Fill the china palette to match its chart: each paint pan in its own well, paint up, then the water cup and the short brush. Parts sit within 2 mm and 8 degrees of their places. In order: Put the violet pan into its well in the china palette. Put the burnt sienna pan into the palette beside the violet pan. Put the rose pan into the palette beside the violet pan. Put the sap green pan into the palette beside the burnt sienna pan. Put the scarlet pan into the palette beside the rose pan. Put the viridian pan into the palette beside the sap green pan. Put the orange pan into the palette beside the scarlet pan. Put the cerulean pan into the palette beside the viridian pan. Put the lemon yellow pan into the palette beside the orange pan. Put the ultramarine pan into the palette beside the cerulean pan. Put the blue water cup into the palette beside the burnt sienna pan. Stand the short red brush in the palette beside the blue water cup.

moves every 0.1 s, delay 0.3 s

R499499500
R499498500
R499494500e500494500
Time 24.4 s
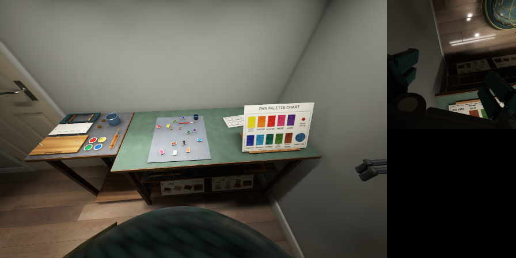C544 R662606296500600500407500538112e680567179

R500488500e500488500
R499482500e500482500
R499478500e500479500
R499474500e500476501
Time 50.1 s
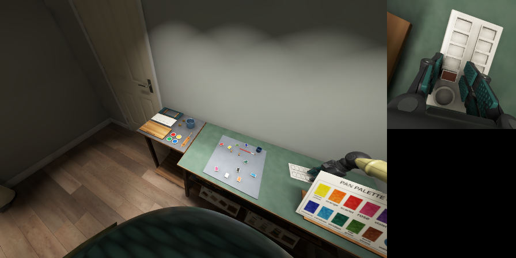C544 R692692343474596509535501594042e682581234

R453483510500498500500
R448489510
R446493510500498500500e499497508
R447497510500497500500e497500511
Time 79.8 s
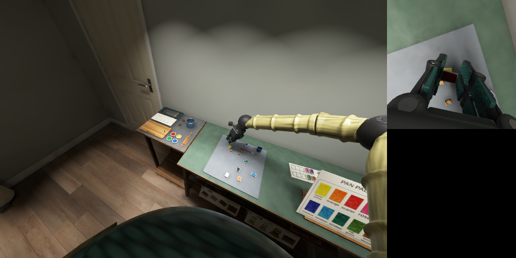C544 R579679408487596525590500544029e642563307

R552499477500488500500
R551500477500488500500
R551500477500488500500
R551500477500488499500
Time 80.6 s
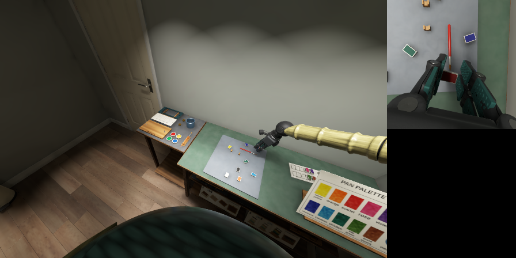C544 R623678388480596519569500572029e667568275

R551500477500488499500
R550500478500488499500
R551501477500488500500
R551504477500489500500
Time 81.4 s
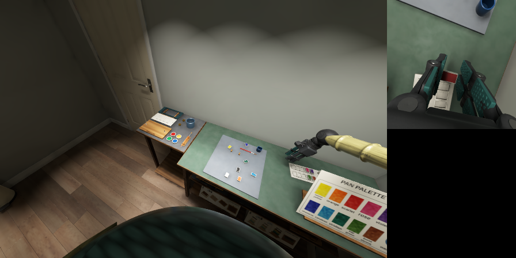C544 R668680368474596511541500591029e677575252

R524519489
R513518494500499499500
R505514497
R500507499
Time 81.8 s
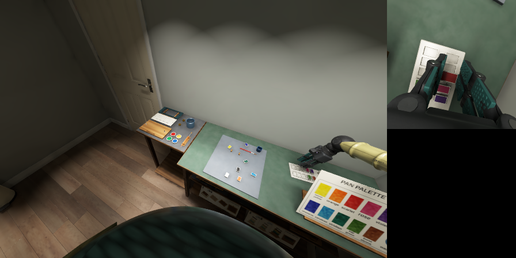C544 R684687361474596509535501594029e678579249

hold
hold
hold
hold
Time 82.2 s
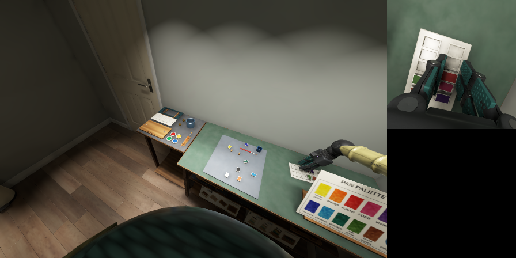C544 R685691360474596509534500594029e678581250

hold
R499499501
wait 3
R499500500
R499502500
R500503500
R500504500
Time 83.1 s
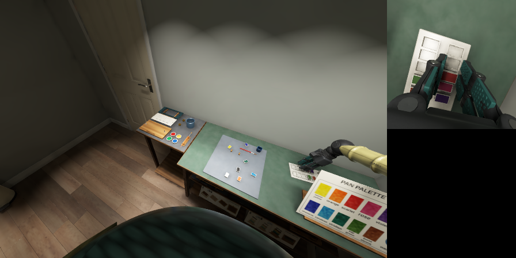C544 R685691360474596509534500594029e678581250

R500504500
R499503500
R499503500
R499503500
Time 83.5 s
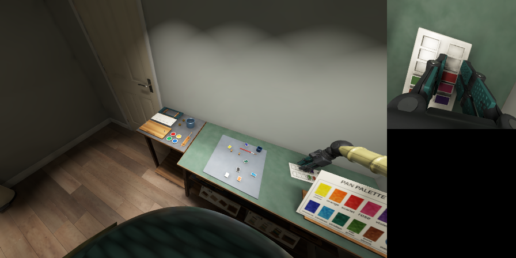C544 R685693360474596509534500594029e678582250

R499502500
R499502500
hold
hold
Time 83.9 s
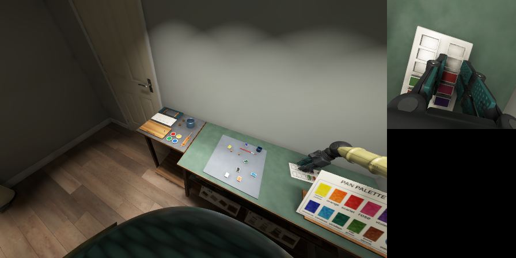C544 R685694360474596509534500594029e678583251

hold
hold
R499500500500500500513
hold
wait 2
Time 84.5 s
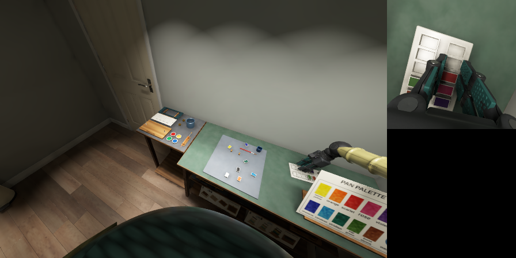C544 R685694360474596509534500594031e678583251

R499496500
R499490500
R495482500500501500500
R486474502500502500500
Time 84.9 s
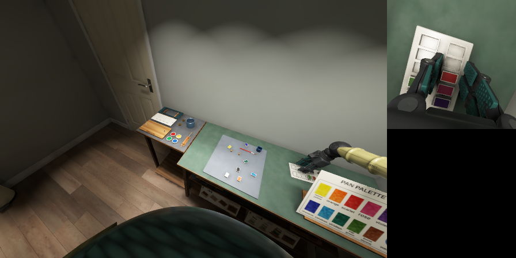C544 R685694360474596509534500594042e678583251

R473473505500505500500
R459478507500508500500
R449484509500511501500
R445489510500515501500
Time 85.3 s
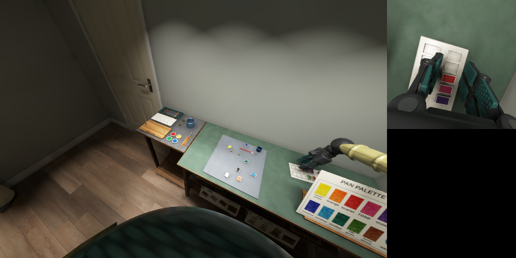C544 R679685361475596510538500593042e679577248

R445494510499517500500
R443496510499518500500
R444497510500518501500e495491515
R444499509500518501500e494493517
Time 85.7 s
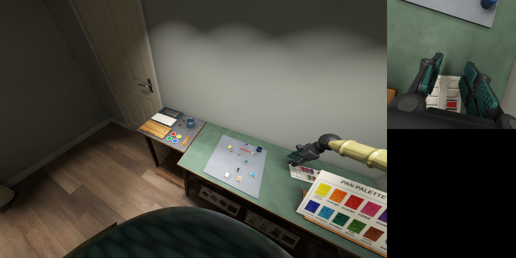C544 R656680365477596515556500583042e678571249

R445500509500518501500e492491521
R444501510500518500500e489490527
R443502510500518500500
R444504510500518500500
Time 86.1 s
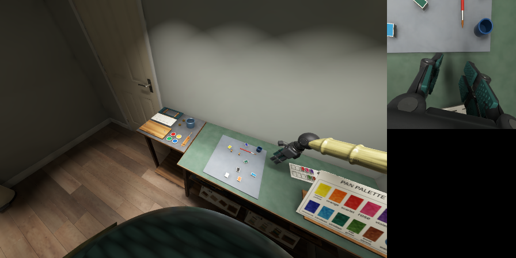C544 R633680370482596521576500565042e675567257

R446506509500516501500
R451510508500513501500
R460513506500510500500e484508529
R470516505500506500500
